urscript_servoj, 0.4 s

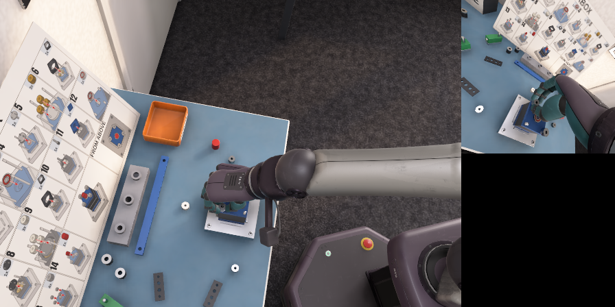R joints 46 14 17 109 -4 21 -3, 490 -232 108, -1 0 -100, 90 -43 -1, 7, tips 15 36 124, 24 58 125, 6 57 126, -10 42 57, -22 41 51. Torso joints 610. Base. Camera 584 14 925, -15 -40 -91, -97 24 6
servoj([0.8078, 0.2464, 0.3007, 1.9014, -0.0617, 0.3687, -0.0471])
rq_move(237)
set_thumb([0.015, 0.036, 0.124])
set_index([0.024, 0.058, 0.125])
set_middle([0.006, 0.057, 0.126])
set_ring([-0.010, 0.042, 0.057])
set_little([-0.022, 0.041, 0.051])
set_torso([0.610])
set_base([0.000, 0.000, 0.0000])

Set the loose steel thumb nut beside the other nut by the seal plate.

servoj([1.3694, 0.4930, 0.8656, 1.7369, 0.2023, 0.6578, -1.0338])
rq_move(255)
set_thumb([0.015, 0.043, 0.122])
set_index([0.023, 0.054, 0.124])
set_middle([0.006, 0.052, 0.123])
set_ring([-0.010, 0.043, 0.056])
set_little([-0.021, 0.041, 0.051])
set_base([0.000, 0.000, -0.0001])
